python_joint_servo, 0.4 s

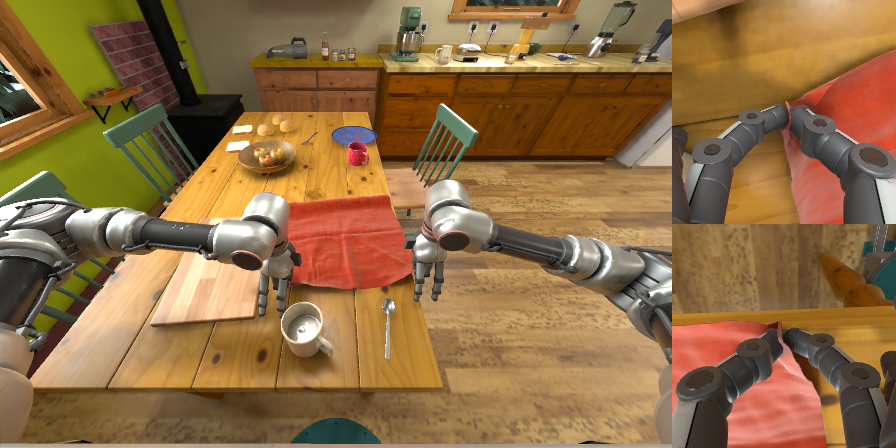R joints 63 48 -73 129 74 -98 -105, 481 -221 792, 0 0 -100, -100 -4 0, 0, tips 0 -7 145, 23 77 146, 0 7 148, -23 77 146. L joints 80 38 -94 133 77 -88 -100, 442 130 791, 0 0 -100, 97 -26 0, 0, tips 0 11 146, 23 -87 141, 0 -4 148, -23 -77 145. Torso joints 582. Base. Head 0 45. Camera 131 0 1315, 71 0 -71, 0 -100 0
right.servo_j([1.099, 0.844, -1.273, 2.260, 1.287, -1.715, -1.829])
right.gripper.move(0.000)
right.move_thumb(0.000, -0.007, 0.145)
right.move_index(0.023, 0.077, 0.146)
right.move_middle(0.000, 0.007, 0.148)
right.move_ring(-0.023, 0.077, 0.146)
left.servo_j([1.394, 0.669, -1.643, 2.321, 1.346, -1.532, -1.738])
left.gripper.move(0.000)
left.move_thumb(0.000, 0.011, 0.146)
left.move_index(0.023, -0.087, 0.141)
left.move_middle(0.000, -0.004, 0.148)
left.move_ring(-0.023, -0.077, 0.145)
torso.move(0.582)
base.move(0.000, 0.000, 0.000)
head.move(0.001, 0.784)

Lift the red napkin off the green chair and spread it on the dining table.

right.servo_j([1.082, 0.857, -1.280, 2.282, 1.274, -1.707, -1.818])
right.move_thumb(0.000, 0.021, 0.128)
right.move_middle(0.000, -0.035, 0.116)
left.servo_j([1.380, 0.672, -1.654, 2.340, 1.325, -1.529, -1.720])
left.move_thumb(0.000, -0.018, 0.129)
left.move_index(0.023, -0.089, 0.140)
left.move_middle(0.000, 0.037, 0.116)
